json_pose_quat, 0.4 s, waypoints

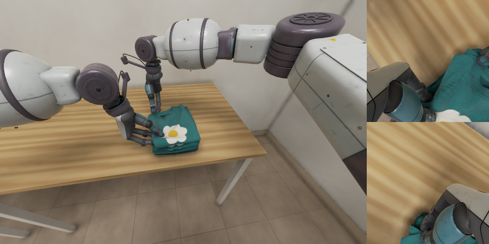R 753 39 896, -64 5 -77, 77 -9 -64, 0, tips 22 45 154, 30 65 156, 6 64 155. L 585 30 889, -6 -78 -62, -5 -62 79, 0, tips 22 -44 154, 31 -64 156, 6 -62 154. Base. Head -10 42. Camera 257 -15 1247, 73 -13 -67, -17 -98 0
{"right": {"position": [0.753, 0.039, 0.896], "rotation": [0.245, -0.701, -0.627, 0.234], "gripper": 0.000, "thumb": [0.022, 0.045, 0.154], "index": [0.030, 0.065, 0.156], "middle": [0.006, 0.064, 0.155]}, "left": {"position": [0.585, 0.030, 0.889], "rotation": [0.437, 0.899, -0.037, -0.017], "gripper": 0.000, "thumb": [0.022, -0.044, 0.154], "index": [0.031, -0.064, 0.156], "middle": [0.006, -0.062, 0.154]}, "base": [0.000, 0.000, 0.000], "head": [-0.174, 0.733]}

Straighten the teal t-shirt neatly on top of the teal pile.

{"right": {"position": [0.755, 0.039, 0.894], "thumb": [0.023, 0.068, 0.147], "index": [0.029, 0.048, 0.149], "middle": [0.007, 0.055, 0.151]}, "left": {"thumb": [0.026, -0.082, 0.137], "index": [0.028, -0.038, 0.144], "middle": [0.007, -0.052, 0.148]}}
